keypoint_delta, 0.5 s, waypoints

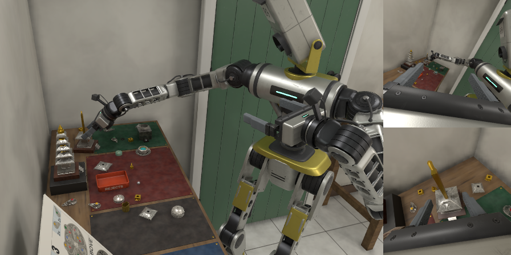R -398 669 1200, -73 69 1, 0 -2 100, 72. L 196 309 699, -57 7 82, 81 -12 57, 110. Base. Camera 750, 3 46 89, 100 -6 0

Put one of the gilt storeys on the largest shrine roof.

R565482474518498493491501415 L500500500
